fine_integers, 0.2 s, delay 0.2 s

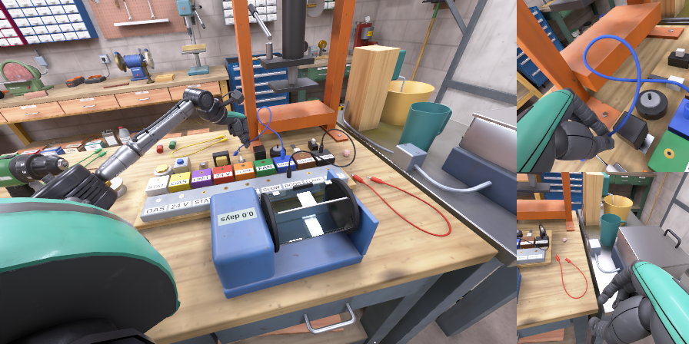R 477 -219 294, -14 46 -87, 96 30 0, 10, tips 15 29 124, 15 65 125, 6 44 74, -10 40 66, -21 39 60. L 567 483 85, 12 -25 -96, -95 -30 -4, 0, tips 15 -41 126, 16 -52 126, 6 -44 70, -10 -40 62, -21 -40 56. Base. Head 38 31. Camera 125 56 413, 60 53 -60, 61 -79 -8
47715,-21915,29396,-16049,-21758,-4163,1029,1493,2892,12444,1502,6480,12512,642,4362,7438,-1000,4026,6612,-2099,3869,5962,56661,48287,8543,24101,-17690,3662,0,1507,-4071,12580,1643,-5199,12563,610,-4381,6954,-969,-4021,6177,-2077,-3974,5553,0,0,0,6677,5431

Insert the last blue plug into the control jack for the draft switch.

47706,-21931,29400,-16048,-21758,-4166,1033,1491,2903,12444,1460,6490,12489,632,4294,7457,-1004,4031,6604,-2068,3872,5977,56404,48706,9009,24100,-17692,3663,0,1557,-5021,12230,1743,-4500,12263,612,-4383,6815,-962,-4013,6052,-2093,-3983,5455,1,8,4,6652,5431
